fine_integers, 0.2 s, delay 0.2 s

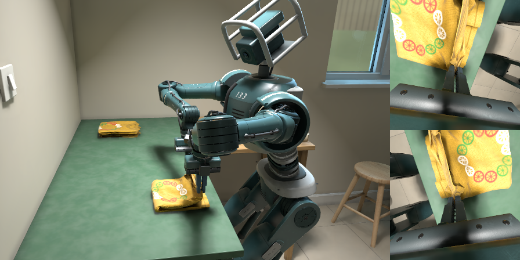R 274 -23 75, -1 17 -99, 100 3 -1, 4. L 258 128 74, 0 -8 -100, -100 -4 0, 5. Base. Camera 436 1079 616, -15 -93 -33, -99 15 3
27423,-2298,7505,-20949,-21591,-1748,407,25806,12807,7437,22259,-21302,918,511,0,0,0

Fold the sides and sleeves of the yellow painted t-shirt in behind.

26267,-2312,5402,-20926,-21600,-1734,399,24816,12834,5368,22302,-21341,802,461,-18,8,-1
